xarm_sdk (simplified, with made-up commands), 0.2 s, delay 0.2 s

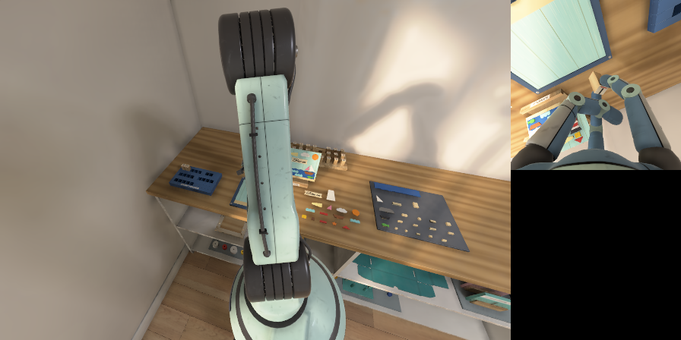R 172 -428 123, 18 -28 -94, 58 -74 33, 26, tips 0 28 102, 15 7 151, -15 10 151. Base. Head -73 46. Camera -8 133 728, 20 -67 -72, -96 -28 0
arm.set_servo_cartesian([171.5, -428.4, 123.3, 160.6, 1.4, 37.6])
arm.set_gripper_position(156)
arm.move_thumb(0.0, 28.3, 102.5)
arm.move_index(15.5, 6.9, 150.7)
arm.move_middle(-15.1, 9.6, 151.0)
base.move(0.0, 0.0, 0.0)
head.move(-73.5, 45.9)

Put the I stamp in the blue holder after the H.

arm.set_servo_cartesian([297.0, -428.2, 124.1, 160.2, 0.8, 66.7])
arm.set_gripper_position(67)
arm.move_thumb(0.0, 28.4, 101.7)
arm.move_index(10.5, 6.5, 149.3)
arm.move_middle(-9.9, 8.5, 149.3)
base.move(-0.1, 0.1, 0.0)
head.move(-73.4, 45.8)
